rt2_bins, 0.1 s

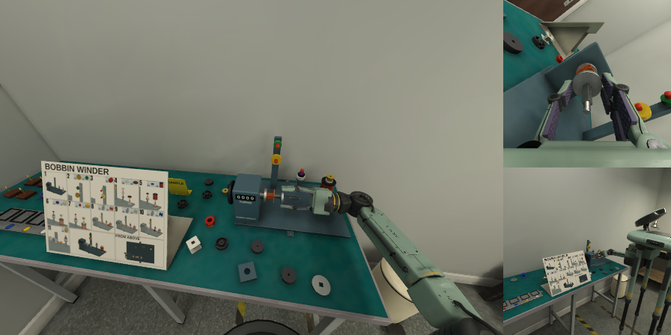R 683 -50 114, 0 100 0, 50 0 86, 48. Base. Camera 243 12 552, 80 11 -58, 14 -99 0

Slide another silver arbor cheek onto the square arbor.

0 128 134 128 128 128 128 170 128 128 128
